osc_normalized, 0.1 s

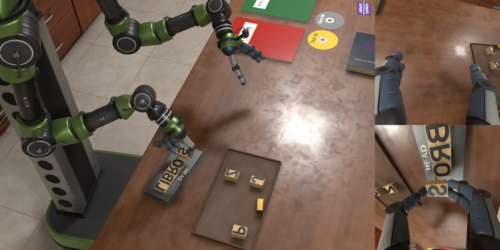R 442 -123 70, 20 0 -98, -91 37 -19, 39, tips 0 -28 145, 12 27 146, -12 27 146. L 621 188 165, 67 -28 -68, -27 -96 13, 126, tips 0 75 145, 12 -74 147, -12 -74 147. Base. Camera 783 -1061 1359, -21 62 -76, 97 22 -9

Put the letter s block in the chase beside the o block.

[0.000, 0.005, -0.001, -0.001, 0.015, 0.003, 0.62, 0.000, -0.004, 0.006, 0.000, 0.000, 0.000, 0.000, 0.000, 0.000, 0.000, 0.000, 0.000, 0.000, 0.000, 0.000, -1.00, 0.000, 0.000, 0.000, 0.000, 0.000, 0.000, 0.000, 0.000, 0.000, 0.000, 0.000, 0.000]
